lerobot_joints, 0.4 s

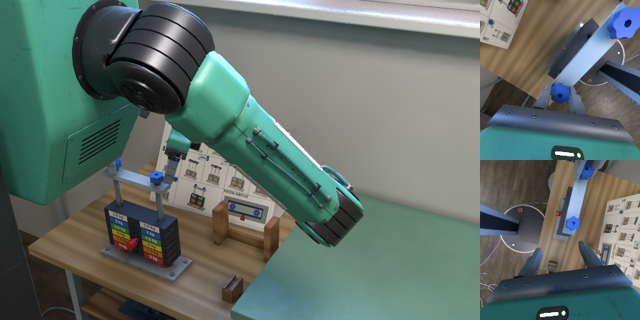R joints 32 28 -60 126 50 -92 142, 374 -19 340, 0 35 -94, 92 38 13, 75. L joints 41 47 -74 123 52 -89 9, 399 185 277, 0 0 -100, -88 -47 0, 34. Torso joints 913. Base. Camera -443 -647 920, 77 42 -48, 48 -88 -1
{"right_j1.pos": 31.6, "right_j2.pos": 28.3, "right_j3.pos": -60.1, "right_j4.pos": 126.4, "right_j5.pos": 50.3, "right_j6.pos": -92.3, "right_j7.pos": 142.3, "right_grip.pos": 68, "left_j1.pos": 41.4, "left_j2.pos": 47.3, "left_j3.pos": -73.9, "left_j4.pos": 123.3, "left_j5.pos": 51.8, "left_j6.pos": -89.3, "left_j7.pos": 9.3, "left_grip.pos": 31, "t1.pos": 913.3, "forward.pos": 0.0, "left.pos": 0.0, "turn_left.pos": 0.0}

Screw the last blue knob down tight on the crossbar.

{"right_j1.pos": 31.6, "right_j2.pos": 28.4, "right_j3.pos": -60.1, "right_j4.pos": 126.4, "right_j5.pos": 50.3, "right_j6.pos": -92.3, "right_j7.pos": 142.3, "right_grip.pos": 68, "left_j1.pos": 48.9, "left_j2.pos": 48.0, "left_j3.pos": -82.4, "left_j4.pos": 123.1, "left_j5.pos": 54.7, "left_j6.pos": -85.5, "left_j7.pos": -39.7, "left_grip.pos": 22, "t1.pos": 913.3, "forward.pos": 0.0, "left.pos": 0.1, "turn_left.pos": 0.0}
